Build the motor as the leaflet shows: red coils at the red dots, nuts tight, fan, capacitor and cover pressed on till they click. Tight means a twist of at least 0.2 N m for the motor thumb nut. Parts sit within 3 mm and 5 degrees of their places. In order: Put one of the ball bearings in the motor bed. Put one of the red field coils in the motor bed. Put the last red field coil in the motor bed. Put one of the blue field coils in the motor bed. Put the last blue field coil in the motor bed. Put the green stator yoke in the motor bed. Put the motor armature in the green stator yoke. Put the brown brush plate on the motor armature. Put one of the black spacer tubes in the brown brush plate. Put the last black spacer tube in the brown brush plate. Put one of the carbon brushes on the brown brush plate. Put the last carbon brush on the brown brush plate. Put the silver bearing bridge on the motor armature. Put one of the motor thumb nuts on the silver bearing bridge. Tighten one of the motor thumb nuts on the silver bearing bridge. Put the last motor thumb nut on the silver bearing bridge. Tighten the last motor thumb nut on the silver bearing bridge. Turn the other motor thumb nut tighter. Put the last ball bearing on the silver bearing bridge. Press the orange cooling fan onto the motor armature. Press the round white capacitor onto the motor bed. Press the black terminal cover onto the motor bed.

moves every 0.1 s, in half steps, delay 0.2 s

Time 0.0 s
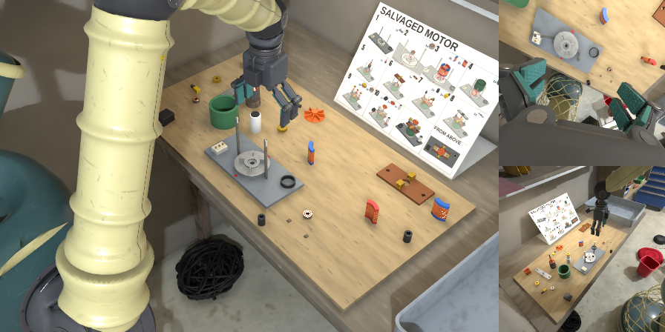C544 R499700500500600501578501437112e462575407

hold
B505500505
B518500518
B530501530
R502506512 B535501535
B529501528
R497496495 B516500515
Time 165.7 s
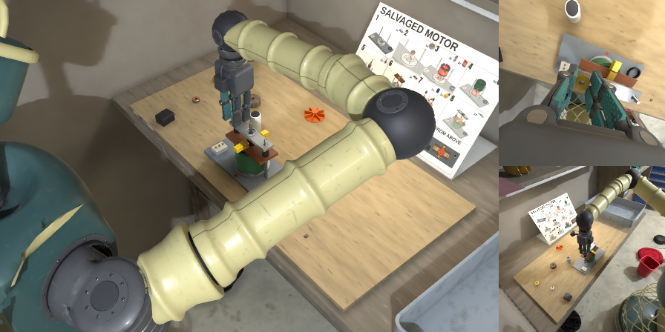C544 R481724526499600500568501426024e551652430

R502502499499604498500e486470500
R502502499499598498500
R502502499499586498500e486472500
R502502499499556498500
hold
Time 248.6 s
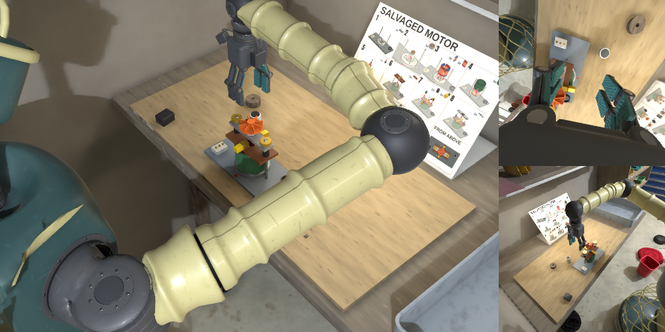C544 R489714536500600499578500563067e552668438

R500566546e483532533
R500566524e493534519
R499560510e502530506
R499550503e504522499
R500530500e505516497
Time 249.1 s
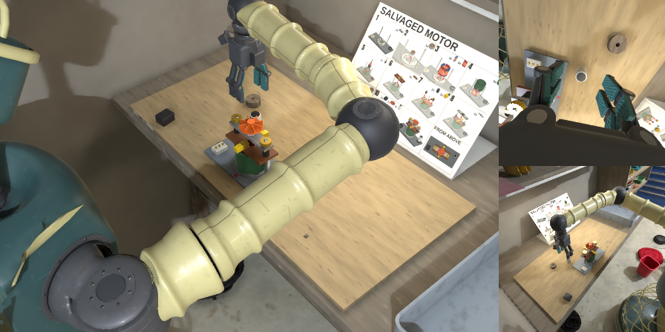C544 R489729558500600499578501562067e544675452

hold
hold
hold
R508508490500500500479
R514518481
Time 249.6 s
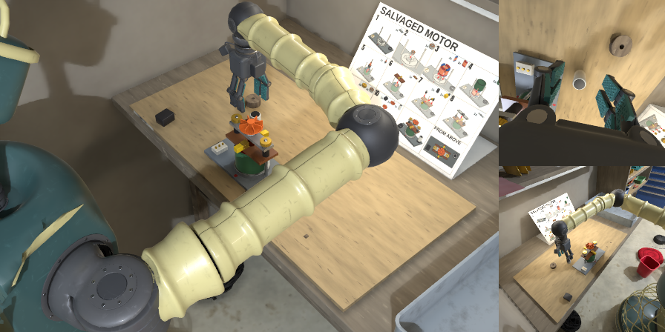C544 R489736558500600500578500562067e545679452

R517526479
R513530484
R506532491e509522492
R501534497
R500532500
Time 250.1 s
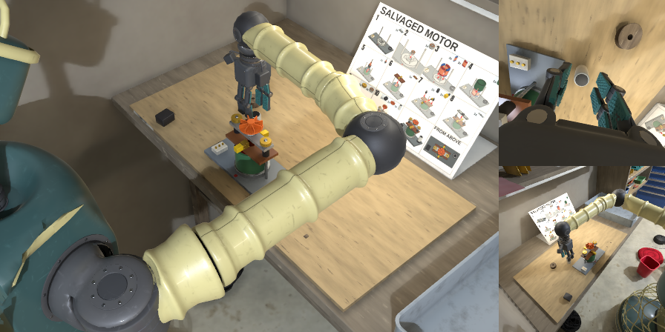C544 R492741554500600500578500562046e548680448

R500526500
R499514498
hold
hold
hold
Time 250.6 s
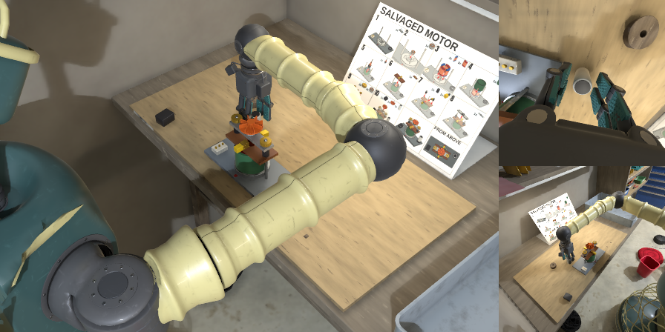C544 R492749554500600500578500562046e548684448

R498500501500500500460
R498500501500500500460
R500500500500500500460
R500500500500500500473
hold
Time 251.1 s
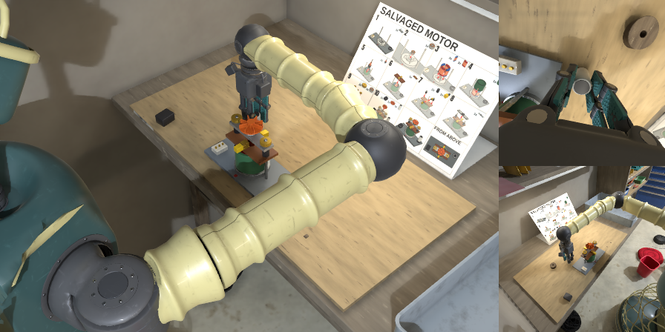C544 R492749554500600500578500562027e548684448

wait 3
R506480494500498500500
R514460486500496500500e509482484
R539446464500494500500e525482459
R563444443500490500500e539478433
R575442428498488501500e545476417
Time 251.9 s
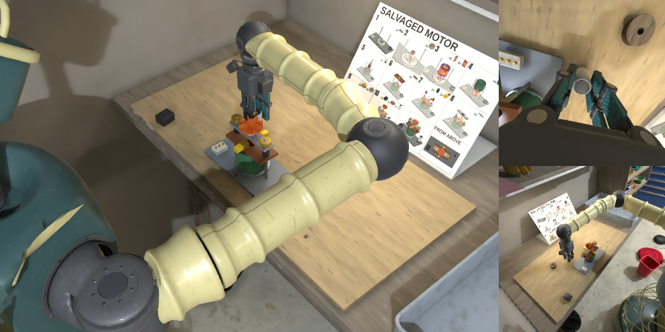C544 R494745553500600500578500563027e549682446

R571440423498486501500e543482413
R558438418498486501500e540478408
R544438408499486498500e536476406
R526436398499486498500e529476411
R509440395497486499500e526480410
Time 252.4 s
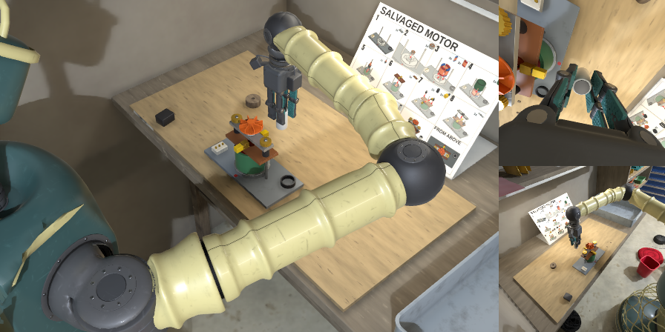C544 R511729534499600501570500571027e560677424

R496448397498486501500e521484416
R489466401497488502500e516490424
R490502425e515508440
R492538452497496499500e512520461
R496560479e508526483
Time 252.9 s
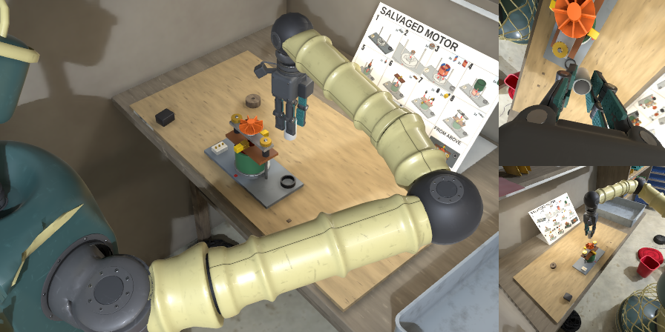C544 R513715506500600501561499580027e567672400

R497566492e506528494
R498568497e505530497
R499568498e505528497
R499558498e503524498
R497546499e503520498
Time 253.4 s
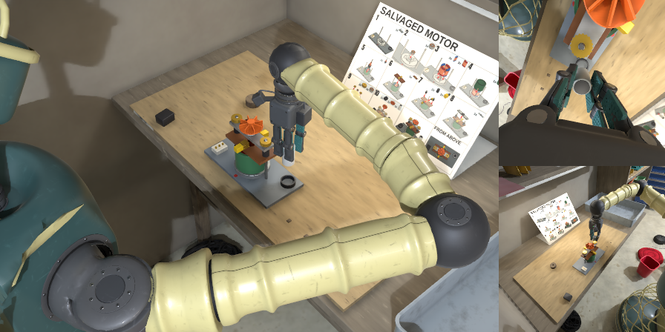C544 R512730500500600500559500581027e569679395

R497524499
hold
R500500500
hold
hold
R499506503501500502500
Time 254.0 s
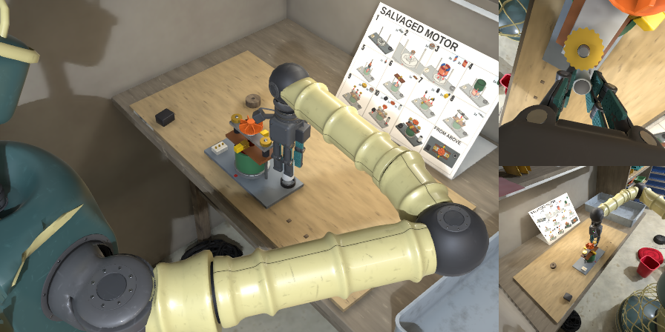C544 R512740499500600500559500581027e570683395

R499514503
R498516501
R498512501
R498508501
R500508500
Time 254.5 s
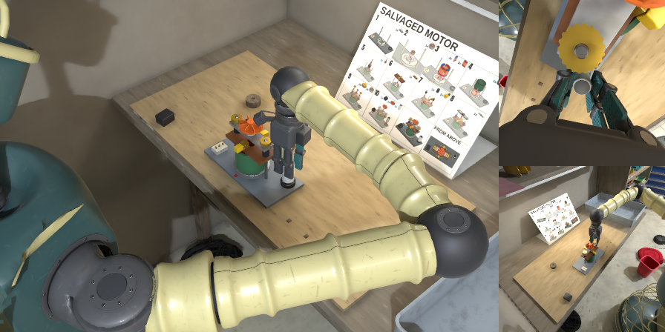C544 R512743500500600500559500581027e570684395

R500512500
R498512501
R498512501
R498510501
R498510501
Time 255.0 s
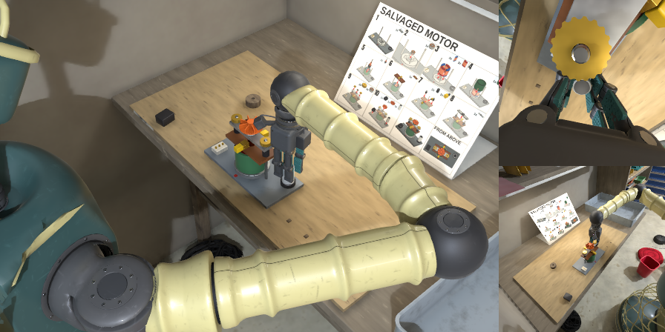C544 R512745500500600500559500581027e570685395

hold
hold
R498506501
R498504501
R498500501
R498496501
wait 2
R498496501500502500515
Re499506503
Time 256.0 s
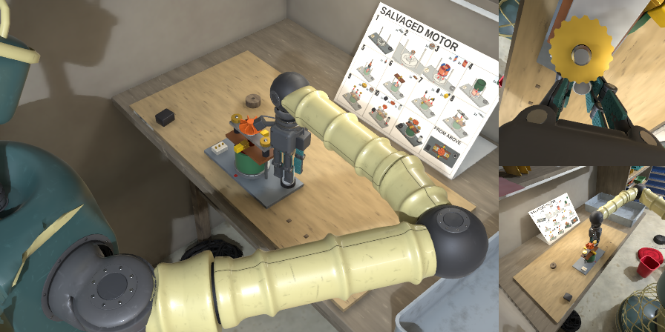C544 R512746500500600500559500581027e570684395

hold
hold
hold
hold
R500484500500500500516
R500462500
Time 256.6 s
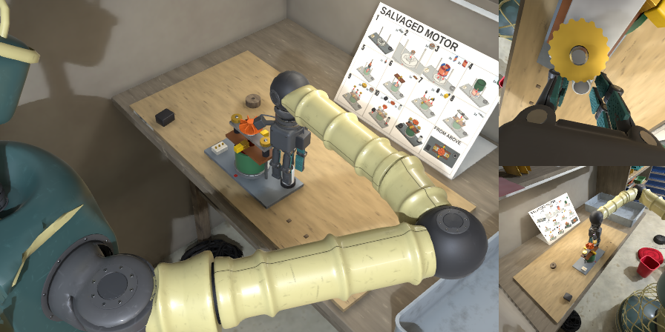C544 R512745500500600500560500580042e570685395

R500436500e497476499
R498418501e497472499
R498408501e496464501
R496404505e493458507
R483406514e490458521
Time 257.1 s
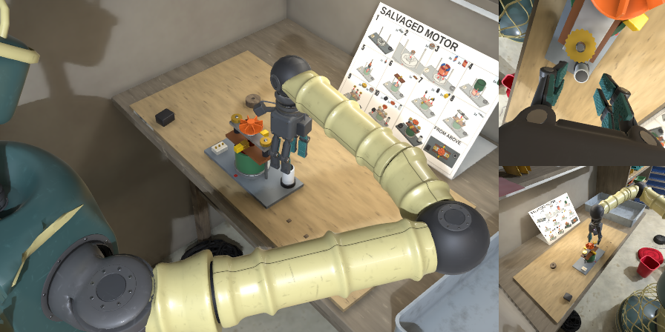C544 R512733500500600500560500580058e570680394

R466416528e485456542
R439444548501500502500e477466570
R415476567503502505500e475478584
R401500576504502507500e469490598
R400512577504502507500e464496601
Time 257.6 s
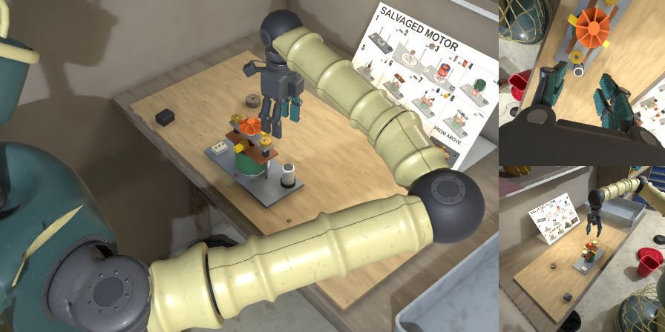C544 R505711506499600501560500580058e566669403

R398520578504502507500e462500598
R400520577506502506500e456502597
R400520577506502506500e452506597
R398520578507502507500e448508595
R398522578507502507500e446508589
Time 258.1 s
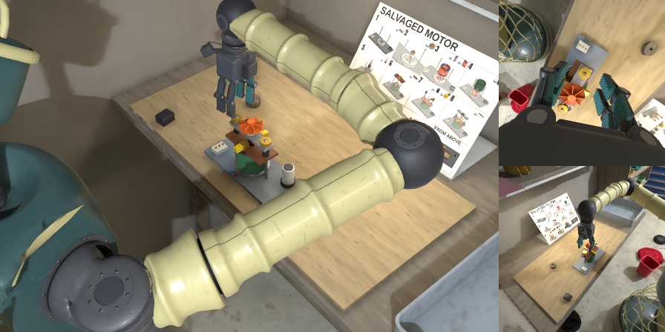C544 R479713527494600504561500579058e556668430

R398522578506502506500e441510588
R398520578506504506500e437510586
R400520577507504507500e435514582
R400520577507502507500e429516581
R403524575506502506500e429518574
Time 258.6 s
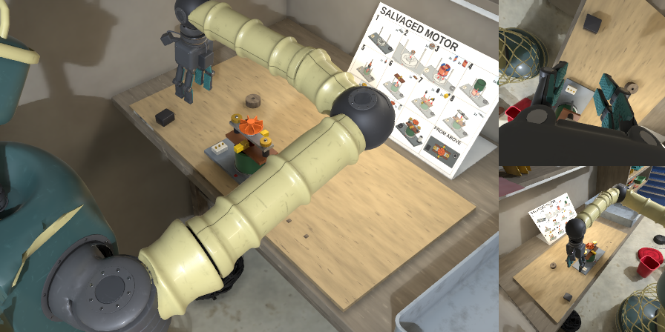C544 R452718548489599508563500577058e540669456

R418538565506502506500e439522560
R437552550e454530546
R461562531e471538532
R478566517504500502500
R490562507
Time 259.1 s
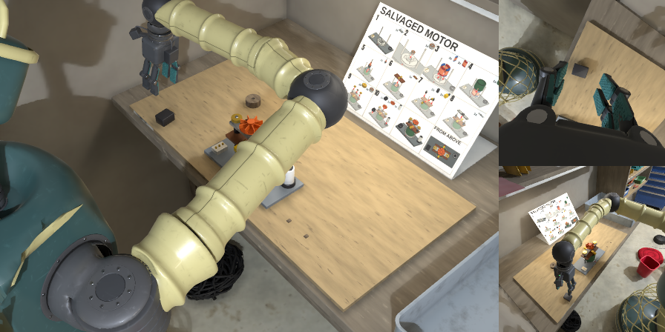C544 R429727566485598512565501576058e523674474

R498550501
R501530497e503518501
Re503514501
hold
hold
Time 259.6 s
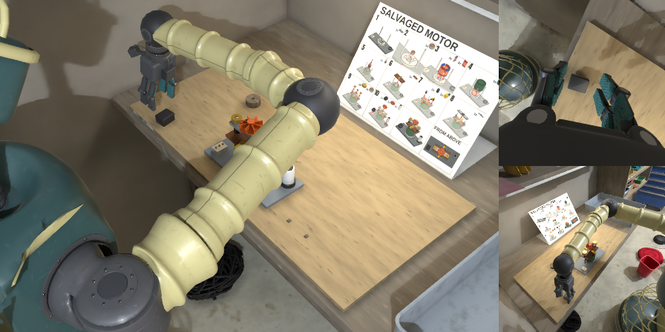C544 R426741568484598513565500576058e521681477

R504514495500502500500
R511526491500504500500
R516534487500504500500
R517536486500504500500e515518490
R511536491e512520492
